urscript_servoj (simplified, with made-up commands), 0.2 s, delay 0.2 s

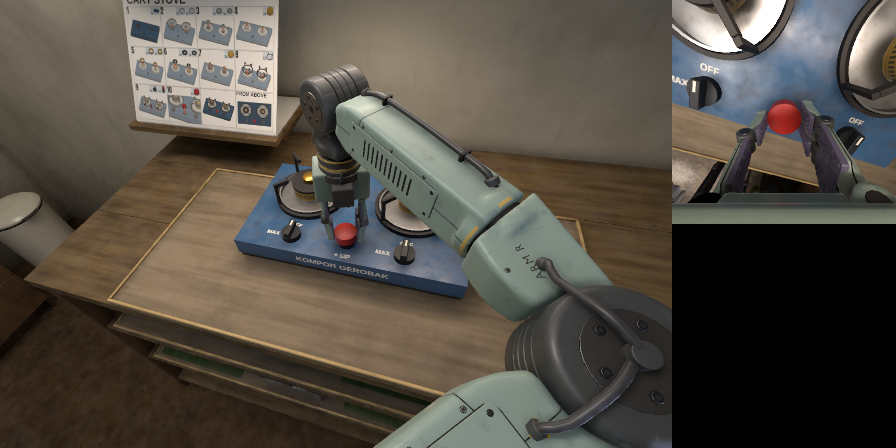R joints 30 97 -80 103 99 -98 -147, 683 187 111, 0 0 -100, 66 -75 0, 40. Torso joints 615. Base. Camera 390 -68 554, 49 46 -74, 62 -78 -8
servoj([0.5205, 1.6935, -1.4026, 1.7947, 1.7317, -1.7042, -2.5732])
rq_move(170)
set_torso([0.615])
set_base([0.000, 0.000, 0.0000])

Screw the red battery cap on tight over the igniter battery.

servoj([0.5230, 1.6759, -1.4166, 1.8025, 1.7130, -1.6927, -2.5725])
rq_move(191)
